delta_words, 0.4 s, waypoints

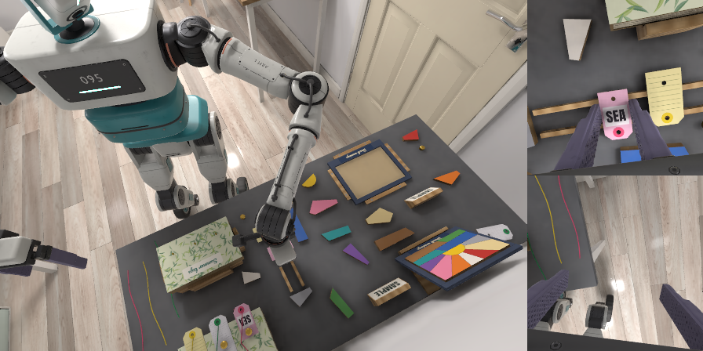R -563 620 106, 0 100 0, -99 0 -11, 128. L -26 778 170, 0 100 0, -39 0 92, 39. Base. Camera 1598, -8 88 47, 100 9 0

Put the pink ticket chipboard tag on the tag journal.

R right 0 L left 10 up 27 away 3 ccw 7 close 2
